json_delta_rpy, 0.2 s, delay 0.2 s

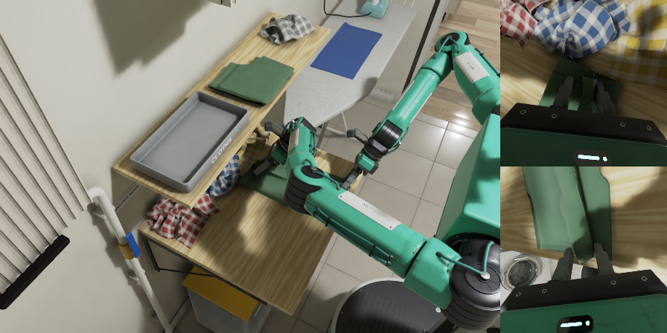R 419 -159 29, 30 50 -81, 15 -86 -48, 35. L 707 -69 28, 51 47 -72, 26 -88 -39, 36. Base. Camera 285 716 1110, 32 -55 -77, -87 -50 -1

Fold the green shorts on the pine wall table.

{"right": {"position": {"x": 0.0, "y": -2.8, "z": 2.6}, "rotation": {"roll": -1.2, "pitch": -0.3, "yaw": -0.3}, "grip": 0.33}, "left": {"position": {"x": -0.8, "y": -3.6, "z": 4.1}, "rotation": {"roll": -0.8, "pitch": 0.0, "yaw": -0.8}, "grip": 0.33}}
